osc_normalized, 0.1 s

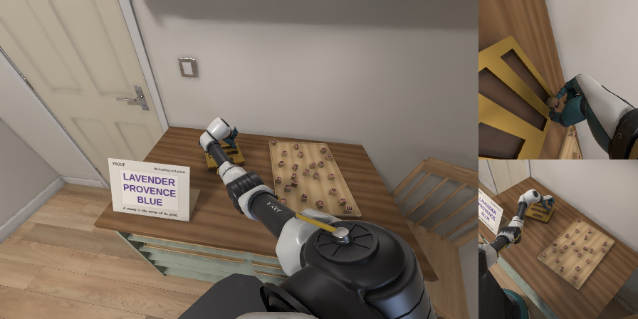R 625 -499 901, -20 -46 -87, 91 -42 1, 17, tips 15 25 125, 15 69 125, 7 44 72, -10 41 62, -22 40 57. Base. Head -40 42. Camera 70 -58 1470, 55 -47 -69, -64 -77 2

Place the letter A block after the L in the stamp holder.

[-0.001, 0.001, 0.057, 0.000, 0.000, 0.000, 0.65, 0.000, 0.000, 0.000, 0.000, 0.000, 0.000, 0.000, 0.000, 0.000, 0.000, 0.000, 0.000, 0.000, 0.000, 0.000, 0.000, 0.000, 0.000, 0.000, 0.000]
